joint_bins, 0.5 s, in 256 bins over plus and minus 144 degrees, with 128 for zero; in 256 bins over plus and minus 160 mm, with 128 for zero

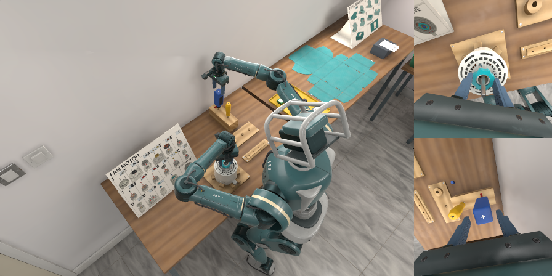R joints 102 34 -94 50 -84 97 -58, 605 -317 1021, 1 1 -100, 96 -27 1, 58. L joints 97 20 -96 114 -86 84 -129, 347 16 926, 0 0 -100, -68 -73 0, 44. Torso joints 358. Base. Camera -11 625 2147, 35 -46 -82, -83 -56 -4

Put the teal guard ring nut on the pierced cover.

128 128 128 128 128 128 128 134 128 128 128 128 128 128 123 81 128 128 128 128
